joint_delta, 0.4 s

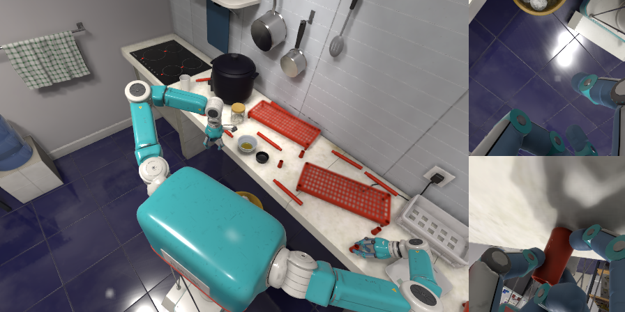R joints 48 86 -72 72 -37 81 -22, 387 -488 41, -11 67 -74, -99 -8 7, 17, tips 0 -12 123, 33 0 123, 0 19 127, 17 0 79. L joints 103 78 -87 123 -71 82 -42, 378 266 200, -1 0 -100, -26 -97 0, 57, tips 0 35 123, -17 0 79, 0 -35 123, -33 0 123. Torso joints 416. Base. Camera -208 -181 1021, 55 31 -78, 56 -83 6

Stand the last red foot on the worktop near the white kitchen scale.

R498496500493503504497485t500504498i500500500m500492497r500500500 L500500500500500500500499t500500499m500500500r501500500 B500500500
